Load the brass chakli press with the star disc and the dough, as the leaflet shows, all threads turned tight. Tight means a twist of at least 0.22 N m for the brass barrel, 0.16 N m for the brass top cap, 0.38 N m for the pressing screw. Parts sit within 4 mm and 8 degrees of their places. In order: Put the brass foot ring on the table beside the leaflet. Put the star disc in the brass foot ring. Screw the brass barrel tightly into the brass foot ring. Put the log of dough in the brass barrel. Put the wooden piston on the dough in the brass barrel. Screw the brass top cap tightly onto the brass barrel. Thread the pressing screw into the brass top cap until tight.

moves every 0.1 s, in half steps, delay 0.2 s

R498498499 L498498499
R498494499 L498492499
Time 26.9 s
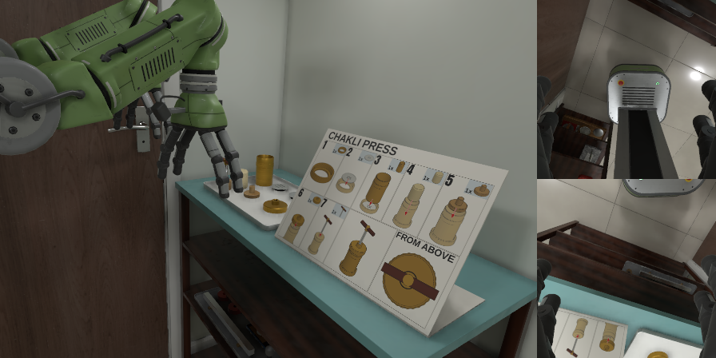C517 R473550406500600500417500556126t518426647i518574647m482574647r482426647e430514348 L427541474500600500583500444126t518574647i518426647m482426647r482574647e372506427

R498480499e500482500 L498480499e500480500
R498464499e500466500 L497464497e500466500
R497454497e500456500 L497454497e500458500
R497460497e498460499 L497460497e500460500
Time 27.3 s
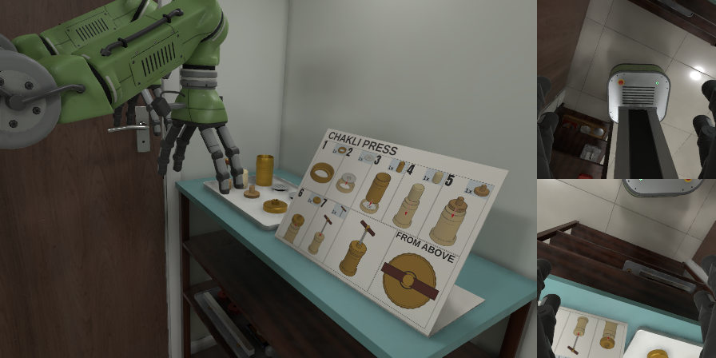C517 R473546406500600500417500556126t518426647i518574647m482574647r482426647e430510348 L427537474500600500583500444126t518574647i518426647m482426647r482574647e372502427

R498472499e500470500 L498472499e500472500
hold
hold
hold
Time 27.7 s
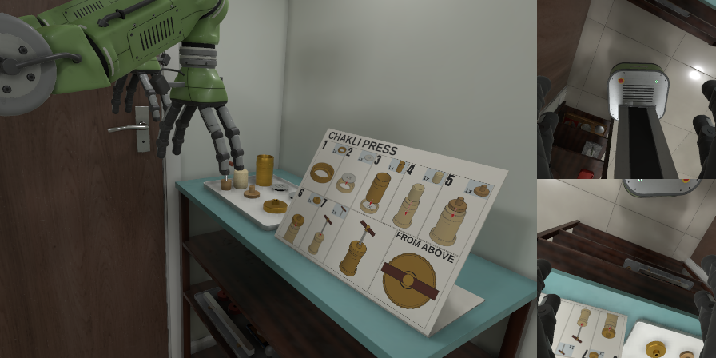C517 R473540406500600500417500556126t518426647i518574647m482574647r482426647e430504348 L426531474500600500583500444126t518574647i518426647m482426647r482574647e372496427

hold
R497498497
R502498501t500504500i500496500m500496500r500504500
R512498516500504500500t500510500i500490500m500490500r500510500
R526498534500508500500t500512500i500489500m500489500r500511500
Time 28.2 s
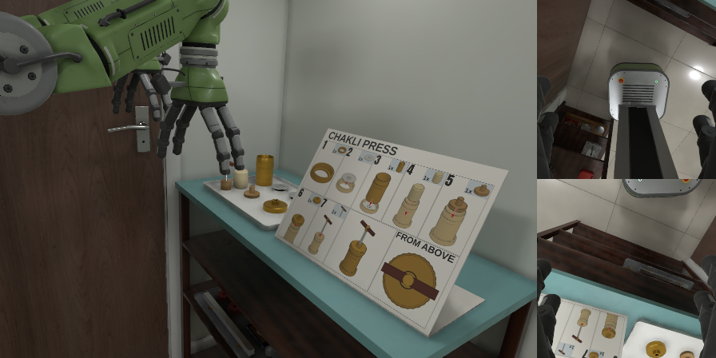C517 R473540406500600500417500556126t518426647i518574647m482574647r482426647e430504348 L427531474500600500583500444126t518574647i518426647m482426647r482574647e372496427

R543498551501512498500t500510500i500489500m500489500r500511500
R560498562501516498500t500507500i500489500m500489500r500511500
R574498570500520500500t500505500i500489500m500489500r500511500
R585496566501522498500t500505500i500490500m500490500r500510500
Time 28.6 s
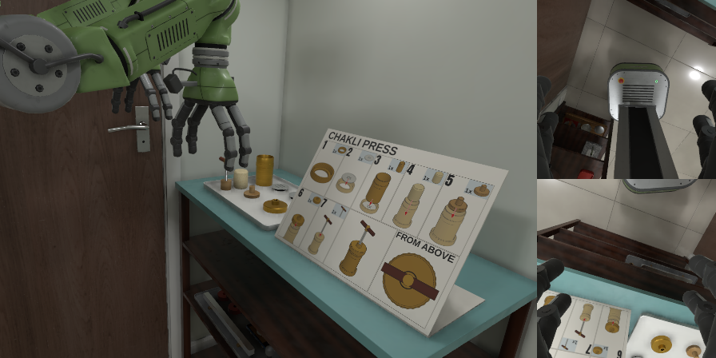C517 R480540415500600500421500561104t518440647i518560647m482560647r482440647e438504359 L426531474500600500583500444126t518574647i518426647m482426647r482574647e372496427

R595494556501524498500t500506500i500496500m500496500r500504500
R601492540501524498500t500507500i500497500m500497500r500503500e568484562
R607490524503524497500t500502501i500491500m500491500r500509500e567474551
R608490507503522497500t500497500i500500499m500500499r500500499e566474537
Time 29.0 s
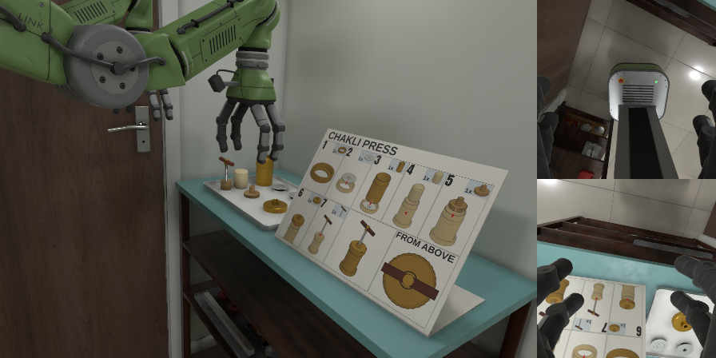C517 R499540428499600499432500573087t518447647i518550647m482550647r482450647e453502375 L427531474500600500583500444126t518574647i518426647m482426647r482574647e372496427

R608490485503522497500t500502499i500500499m500500499r500500499e566480525
R607488468503524497500t500504499i500503500m500503500r500497500e565484514
R602488453501524498500e558484503
R592486440501524498500
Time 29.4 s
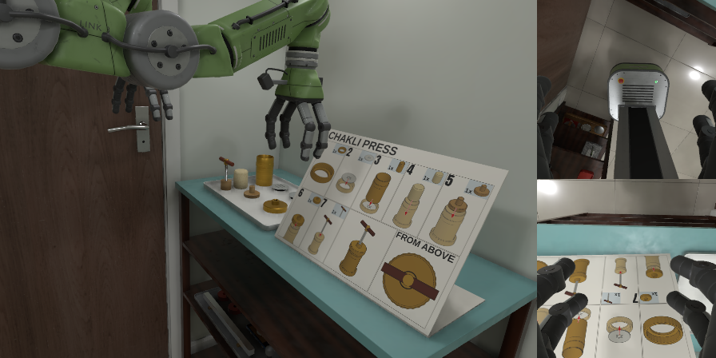C517 R521538428499600499445500583082t518449647i518548646m482548646r482452646e467497381 L427531474500600500583500444126t518574647i518426647m482426647r482574647e372496426

R584486428500522497500
R575486420500522497500
R568482413500522497500
R560482409500522497500
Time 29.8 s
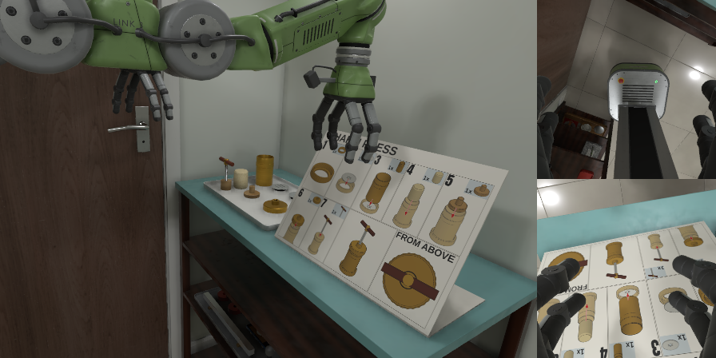C517 R541536415499600500459500591081t518452647i518548647m482548647r482452647e478493378 L427531474500600500583500444126t518574647i518426647m482426647r482574647e372496426

R553482403500524497500
R545482399498524499500
R538482395500522500500
R532480396500522500500
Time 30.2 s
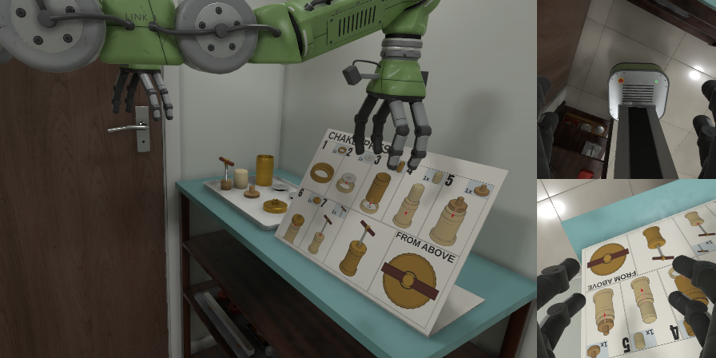C517 R554532396500600500476500597081t518452647i518548647m482548647r482452647e484491371 L427531474500600500583500444126t518574647i518426647m482426647r482574647e372496426

R524480393498524499500
R517480393498522499500
R509480392498522499500
R505478393498520499500
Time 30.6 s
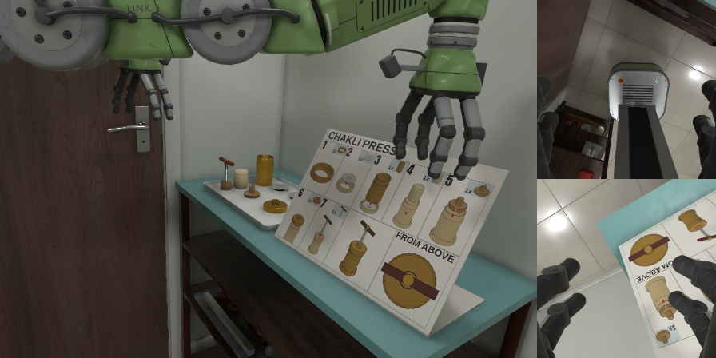C517 R561529373500600500492500600081t518452647i518548647m482548647r482452647e488488362 L427531474500600500583500444126t518574647i518426647m482426647r482574647e372496426

R500480402498516499500
R496482419500512500500
R494486439
R496490462
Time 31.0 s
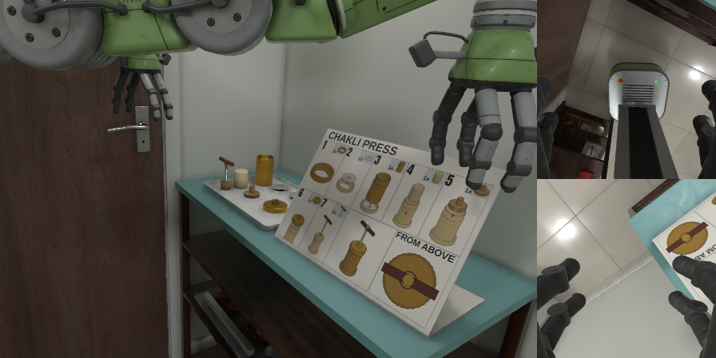C517 R562525352500600501505499600081t518452647i518548647m482548647r482452647e489485353 L427531473500600500583500444126t518574647i518426647m482426647r482574647e372496427

R496496483
hold
hold
hold
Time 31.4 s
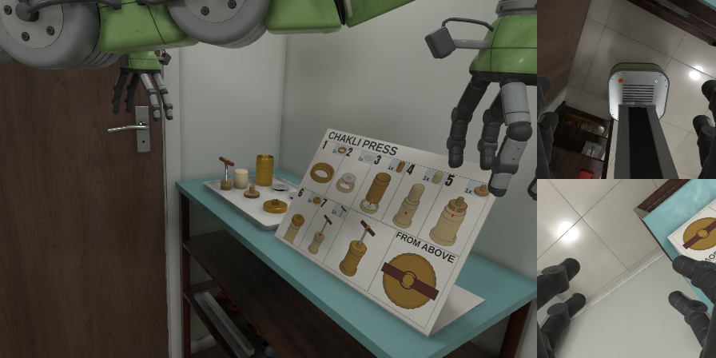C517 R562524345500600501507499600081t518452647i518548647m482548647r482452647e489484351 L427531474500600500583500444126t518574647i518426647m482426647r482574647e372496427

hold
hold
R494496498
hold
hold
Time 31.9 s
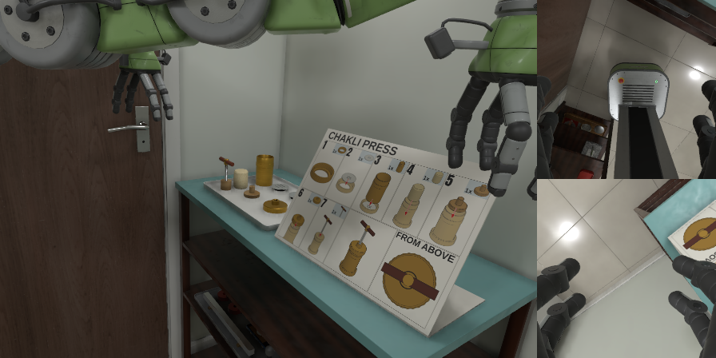C517 R562524345500600500507500600081t518452647i518548647m482548647r482452647e489484351 L427531474500600500583500444126t518574647i518426647m482426647r482574647e372496427

hold
B500499502
B501495510
B503488522
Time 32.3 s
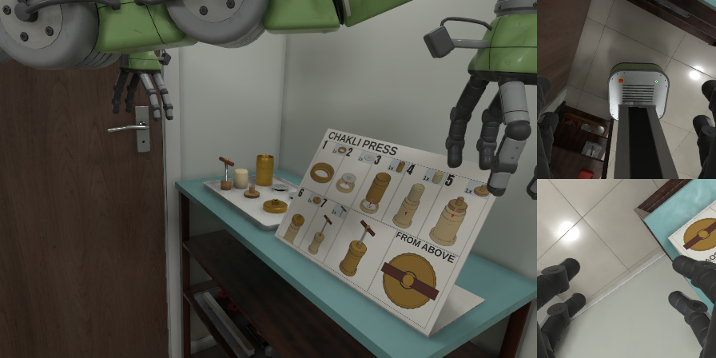C517 R562524345500600500507500600081t518452647i518548647m482548647r482452647e489484351 L427531474500600500583500444126t518574647i518426647m482426647r482574647e372496426

B506480536
B508473548
B510468559
B512464567
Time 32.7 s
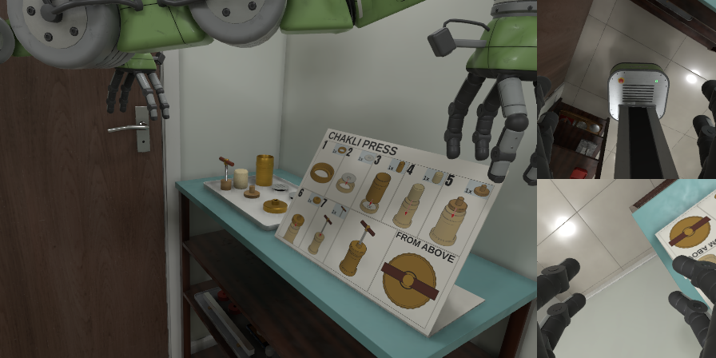C517 R570523360500600500497500600081t518452647i518548647m482548647r482452647e497484359 L423531475500600500588500453126t518574647i518426647m482426647r482574647e374496423

B514461573
B514458577
L496500501 B514458578
B514459577
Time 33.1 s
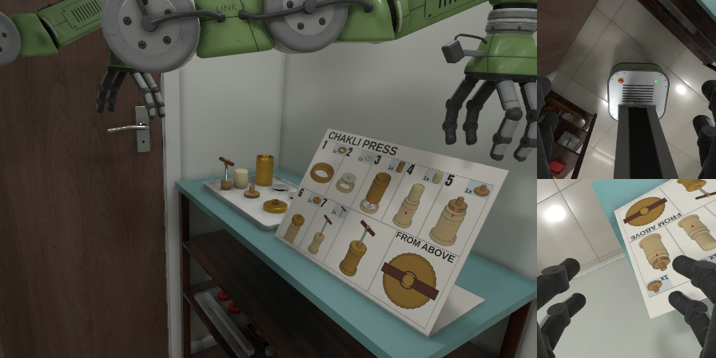C517 R585524395500600500476499597081t518452647i518548647m482548647r482452647e513484379 L417531477500600500596500472126t518574647i518426647m482426647r482574647e379496416

B513461573
R495496498 B512464568
B510468559
B508473549
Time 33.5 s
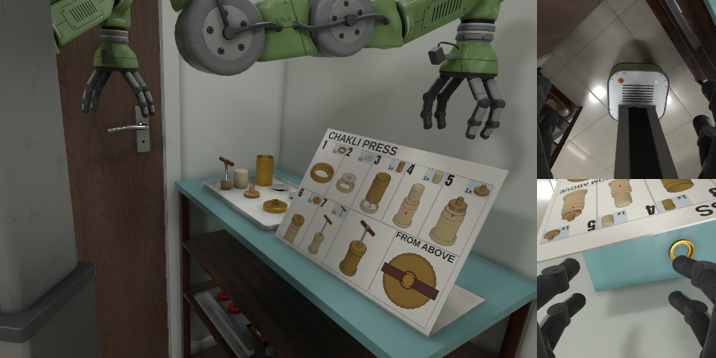C517 R591524434499600500456500590081t518452647i518548647m482548647r482452647e524484402 L410531477500600500600500493126t518574647i518426647m482426647r482574647e386496409

B506480537
B504488524
B502495511
hold
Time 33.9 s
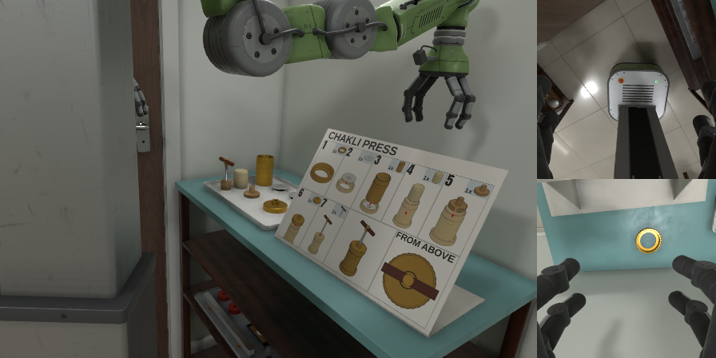C517 R591524455499600500446500584081t518452647i518548647m482548647r482452647e528484416 L406531477500600500600500505126t518574647i518426647m482426647r482574647e390496406

hold
hold
hold
hold
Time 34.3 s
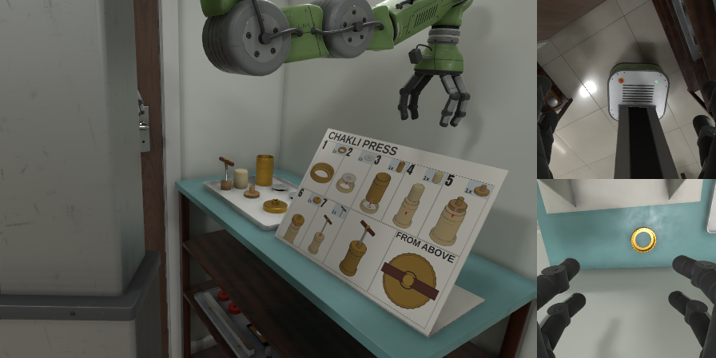C517 R590523455500600500446500584081t518452647i518548647m482548647r482452647e528484416 L405531477500600500600500505126t518574647i518426647m482426647r482574647e390496406

hold
hold
hold
hold
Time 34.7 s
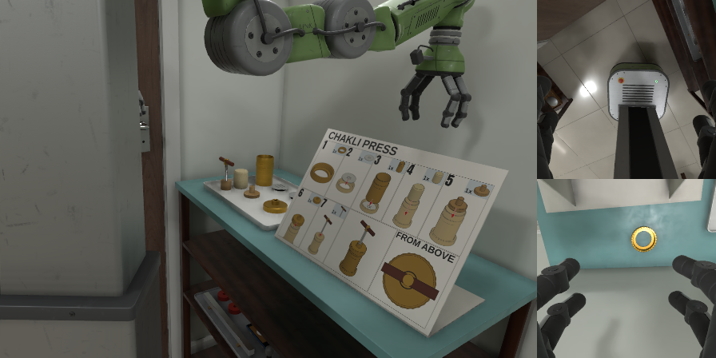C517 R591524455499600500446500584081t518452647i518548647m482548647r482452647e528484416 L406531477500600500600500505126t518574647i518426647m482426647r482574647e390496407

R495500513500504500500
R497506531500512500500e507496521
R497520552498520500500e511498532
R495536562498526502500e514514538 Le500498502
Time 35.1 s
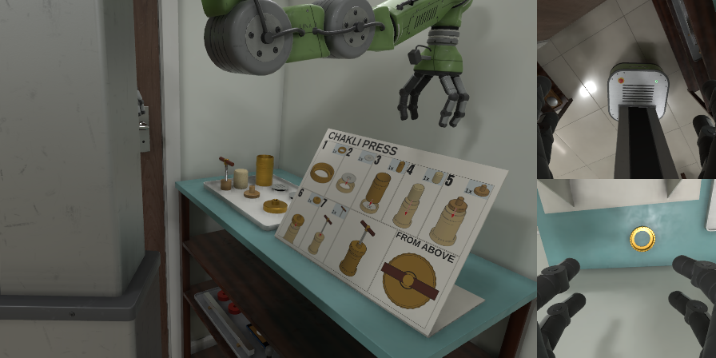C517 R590524459499600500449500586081t518452647i518548647m482548647r482452647e529484418 L405531477500600500600500505126t518574647i518426647m482426647r482574647e390496407

R495558552498530502500
R495574534498532500500
R497584513498528500500
R496590501500522500500
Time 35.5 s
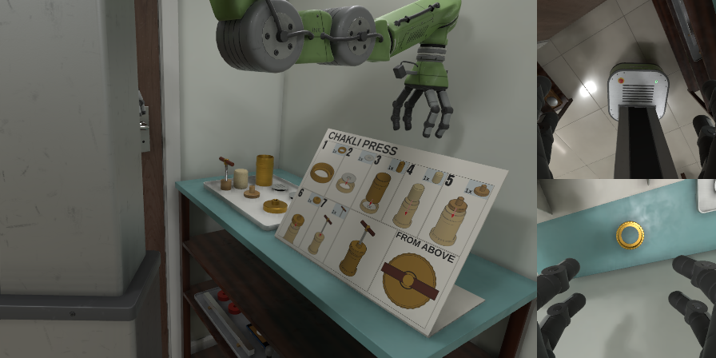C517 R590536470497600498468501595081t518452647i518548647m482548647r482452647e531490425 L406531477500600500600500505126t518574647i518426647m482426647r482574647e390496406

R497592497500512500500
R497592497
R498590498
R498592498
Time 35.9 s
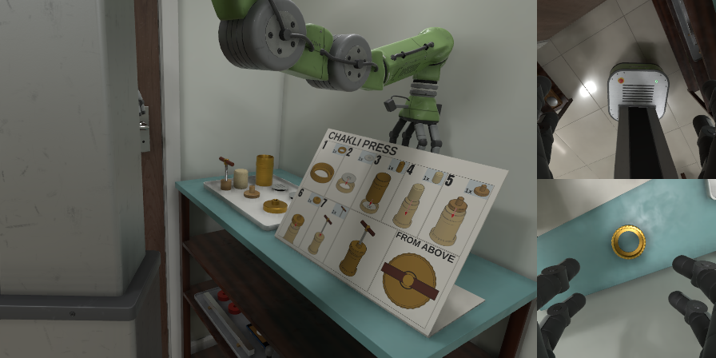C517 R590555470496600497477502597081t518452647i518548647m482548647r482452647e531500425 L406531477500600500600500505126t518574647i518426647m482426647r482574647e390496406

R500590498
R499586496
R499572496
R497560497
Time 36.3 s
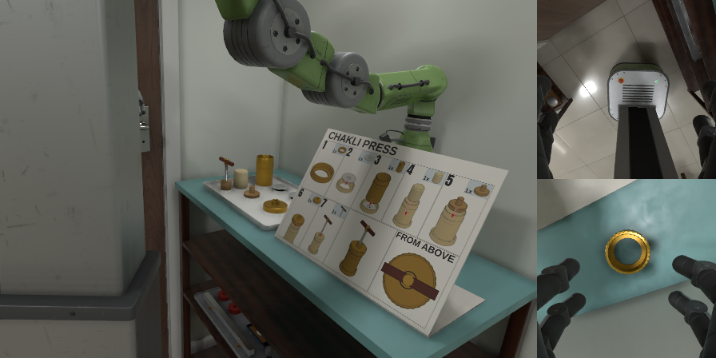C517 R590575470496600497477502597081t518452647i518548647m482548647r482452647e531506425 L406531477500600500600500505126t518574647i518426647m482426647r482574647e390496406

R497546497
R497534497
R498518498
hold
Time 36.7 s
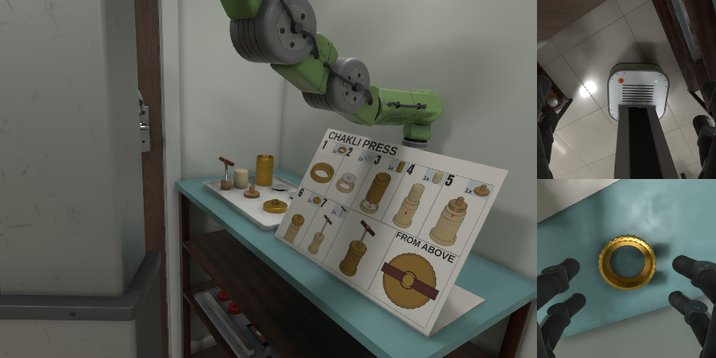C517 R590586470496600497477502597081t518452647i518548647m482548647r482452647e532508426 L406531477500600500600500505126t518574647i518426647m482426647r482574647e390496406

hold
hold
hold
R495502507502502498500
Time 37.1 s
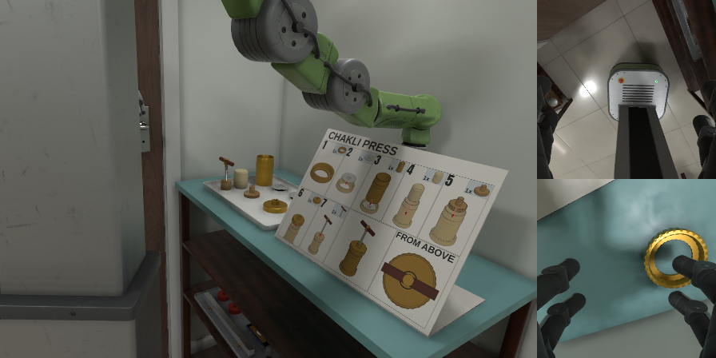C517 R590587470497600497477502597081t518452647i518548647m482548647r482452647e532508426 L406531477500600500600500505126t518574647i518426647m482426647r482574647e390496406

R490506521503502497500
R486512532503500495500
R485518536503498495500
R485530528503500497500
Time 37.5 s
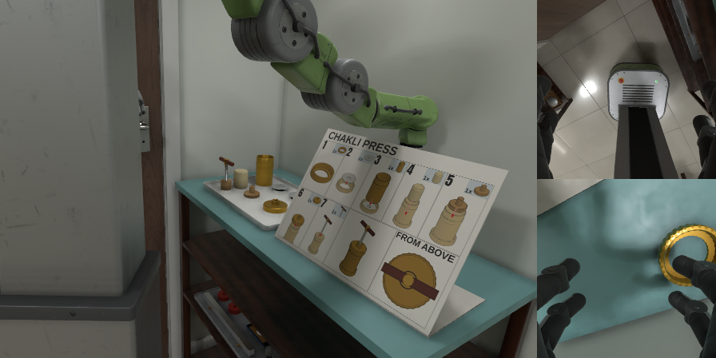C517 R588588474499600499478501598081t518452647i518548647m482548647r482452647e531508427 L406531477500600500600500505126t518574647i518426647m482426647r482574647e390496406

R491534516e508480519
R495532505
R498522500
R498518498
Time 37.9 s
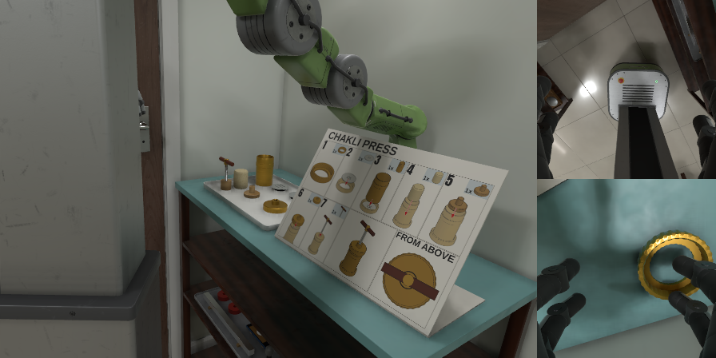C517 R587595479500600500478500598081t518452647i518548647m482548647r482452647e533504432 L406531477500600500600500505126t518574647i518426647m482426647r482574647e390496406

R500514498
R498508498
hold
hold
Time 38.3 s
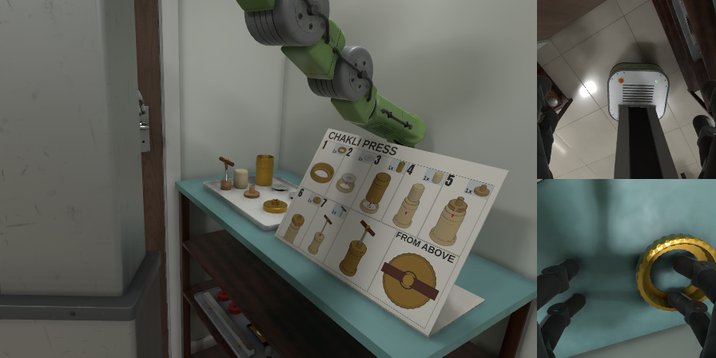C517 R587598479500600501478499598081t518452647i518548647m482548647r482452647e535502433 L405531477500600500600500505126t518574647i518426647m482426647r482574647e390496406

Rm500499500
R497500495
R496486493
R495472495
R493460506501498496500
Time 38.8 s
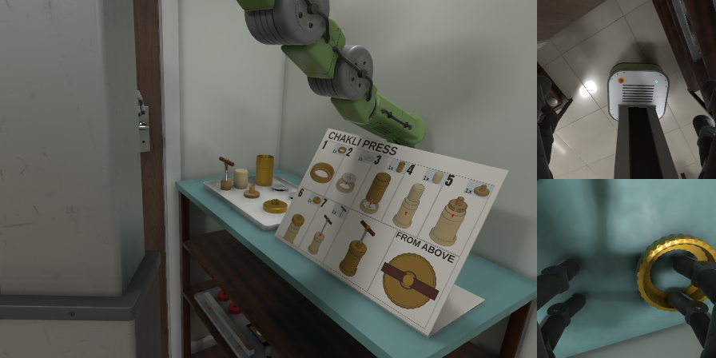C517 R587598479500600501478499598081t518452647i518548647m482548646r482452647e534503432 L406531477500600500600500505126t518574647i518426647m482426647r482574647e390496406

R487460517503496495500
R482474529505494495500
R482490539507494492500
R484508540507494492500
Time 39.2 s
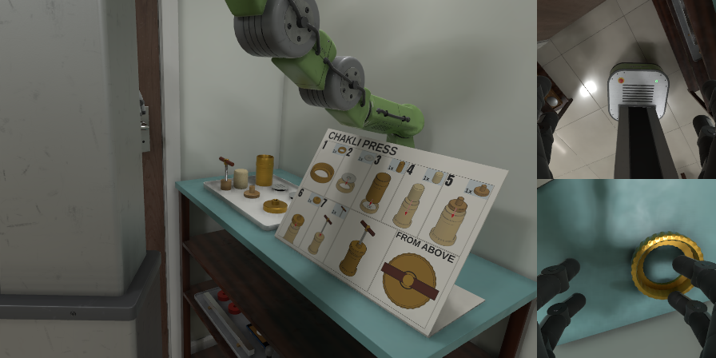C517 R586592482502600502476498597081t518452647i518548647m482548646r482452647e529507431 L406531477500600500600500505126t518574647i518426647m482426647r482574647e390496406

R487520534505496495500
R492524518
R497524503
R498522498
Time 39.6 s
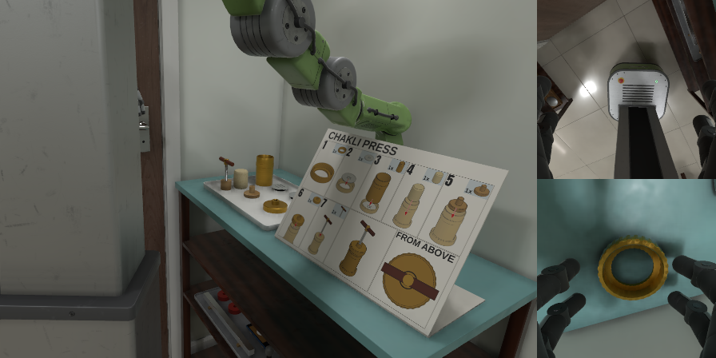C517 R583594490506600506472496596081t518452647i518548647m482548646r482452647e528506434 L406531477500600500600500505126t518574647i518426647m482426647r482574647e390496406

R497518497
hold
hold
hold
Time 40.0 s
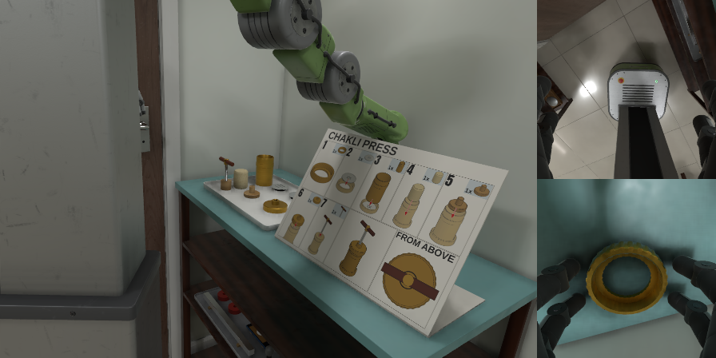C517 R583599490506600506473496596081t519452646i518548647m482548646r482452647e530504436 L406531477500600500600500505126t518574647i518426647m482426647r482574647e390496406

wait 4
Rm500499500
R497502497t500505500i500495500m500495500r500505500
hold
Rm500495500
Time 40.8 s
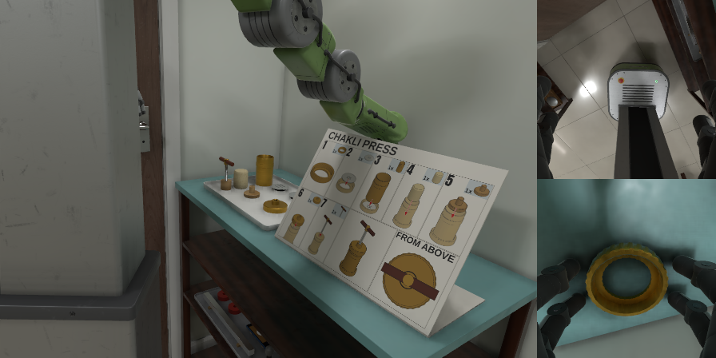C517 R583599490506600506472496596080t518452646i518548647m482547646r482452647e530503436 L406531477500600500600500505126t518574647i518426647m482426647r482574647e390496406

Rt500505500i500495500m500495500r500505500
Ri500495500m500495500r500505500
Rt500505500i500495500m500499500r500505500
Rt500506500i500495500m500501500r500505500
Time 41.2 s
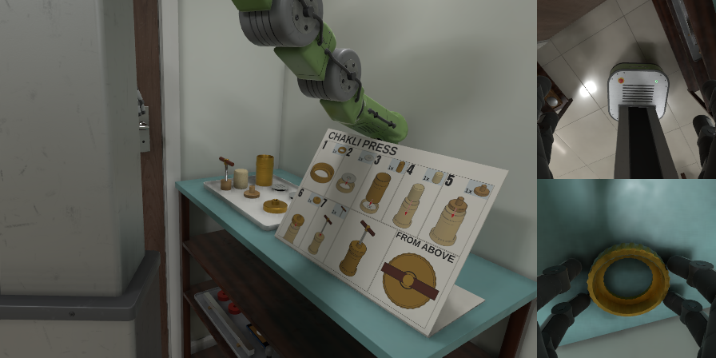C517 R583599490506600505472496596073t518454646i518542647m482542646r482458647e530503437 L406531477500600500600500505126t518574647i518426647m482426647r482574647e390496406

Ri500495500r500505500
Rt500506501i500500499r500500499
Re495510495
R498492498t500505500
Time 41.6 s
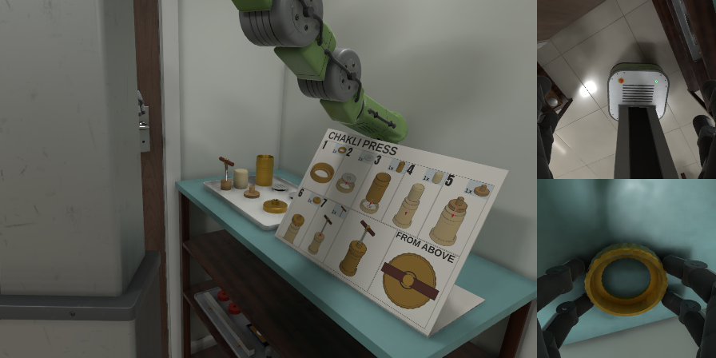C517 R583599490506600505472497596067t518456646i518539647m482541646r482461647e530503437 L406531477500600500600500505126t518574647i518426647m482426647r482574647e390496406

R496478499t500505500
R494456501t500505500i500500501r500500501e477532480 Le500498502
R489442504t500501500i500499501m500499500r500501501e476530483
R473428518t500507499i500489499m500489499r500511499e474520495
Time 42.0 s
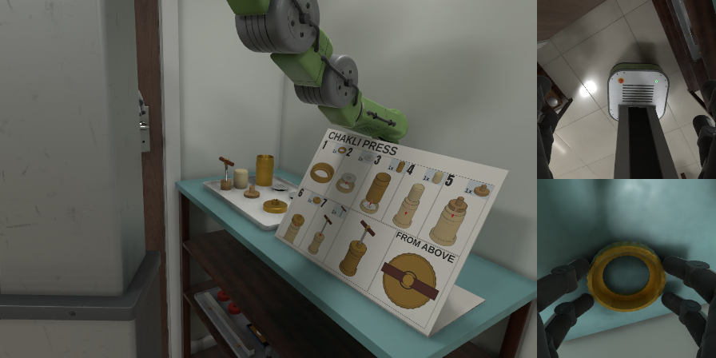C517 R583595490506600506472496596062t518462647i518540646m482541646r482460646e527508434 L406531477500600500600500505126t518574647i518426647m482426647r482574647e390496406

R454422534t500513497i500479496m500479497r500521496
R438432552t500504500i500497500m500497500r500503500
R426446563t500503501i500499501m500499501r500501501
R420454566t500502502i500499502m500498502r500501502
